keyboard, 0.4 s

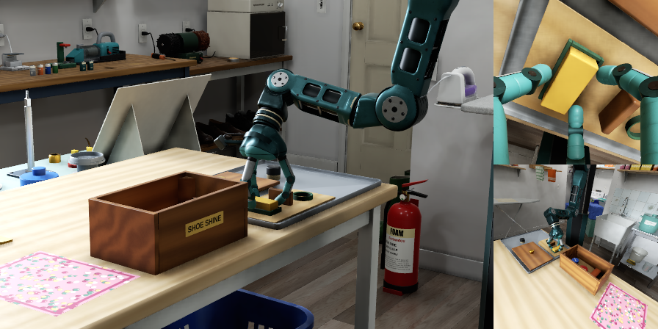R 38 478 1702, 0 100 0, 59 0 81, 53, tips 0 -37 152, 29 17 152, -29 17 152. Base. Camera 512, 0 23 97, 100 -1 0

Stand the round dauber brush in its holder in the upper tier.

> a1 r15 z3 thumb 0 2 0
